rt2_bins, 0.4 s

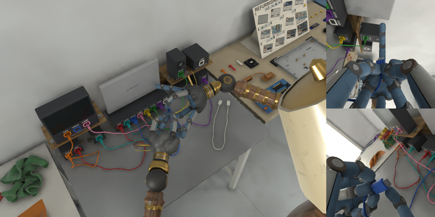R 693 -70 228, 20 97 -16, -4 -16 -99, 33, tips 0 -27 163, 146 0 157, 0 26 163, -139 0 164. L 667 -61 229, 72 -69 3, 54 59 60, 5, tips 0 10 176, 9 -1 176, -2 -15 179, -14 2 178. Base. Camera 87 302 1184, 52 -31 -80, -56 -83 -5

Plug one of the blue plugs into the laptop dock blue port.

0 123 109 128 125 129 126 211 128 128 128 128 128 128 128 128 128 129 128 129 131 138 127 133 122 128 255 128 128 128 128 128 128 128 128 128 128 128 128 128 128 128
